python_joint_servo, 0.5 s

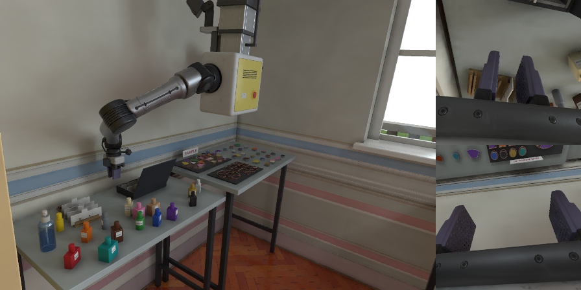R joints 120 74 -84 140 -57 105 -109, 281 -300 1442, 0 0 -100, 0 100 0, 94. L joints 34 65 -72 101 60 -63 126, 387 400 957, 0 0 -100, -100 6 0, 24. Torso joints 585. Base. Camera -643 1210 1476, 48 -84 -26, -85 -52 7
right.servo_j([2.100, 1.285, -1.469, 2.439, -0.994, 1.833, -1.900])
right.gripper.move(0.094)
left.servo_j([0.594, 1.127, -1.249, 1.760, 1.043, -1.099, 2.204])
left.gripper.move(0.024)
torso.move(0.585)
base.move(0.000, 0.000, 0.000)

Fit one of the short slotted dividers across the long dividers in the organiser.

left.servo_j([0.625, 1.194, -1.234, 1.448, 1.287, -0.988, 1.790])
